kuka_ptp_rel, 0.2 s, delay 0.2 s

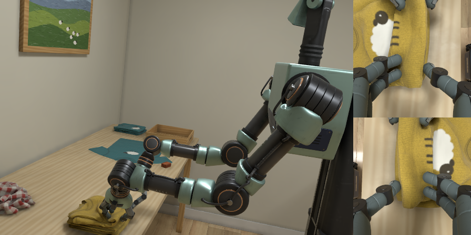R joints 23 -9 69 22 -79 -3, 586 -53 75, 20 49 -85, 97 0 23, 30, tips 0 -24 146, 12 23 146, -12 23 147. L joints 23 -8 69 23 -79 -3, 586 60 78, 20 -50 -84, -97 0 -23, 29, tips 0 24 146, 12 -22 147, -12 -22 147. Torso joints 824. Base. Camera 263 1057 646, 15 -97 -19, -98 -18 12

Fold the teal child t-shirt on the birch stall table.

R: PTP_REL {A1 0.24, A2 0.02, A3 0.49, A4 -0.15, A5 -2.83, A6 1.62}
R: GRIP(42.4)
R: SET_thumb({thumb_x 0.0, thumb_y -1.6, thumb_z 0.1})
R: SET_index({index_x 0.0, index_y 2.5, index_z 0.1})
R: SET_middle({middle_x 0.0, middle_y 2.3, middle_z 0.0})
L: PTP_REL {A1 0.23, A2 -0.12, A3 0.53, A4 -0.51, A5 -2.61, A6 1.48}
L: GRIP(41.0)
L: SET_thumb({thumb_x 0.0, thumb_y 3.1, thumb_z 0.1})
L: SET_index({index_x 0.0, index_y -1.4, index_z 0.0})
L: SET_middle({middle_x 0.0, middle_y -1.8, middle_z -0.1})
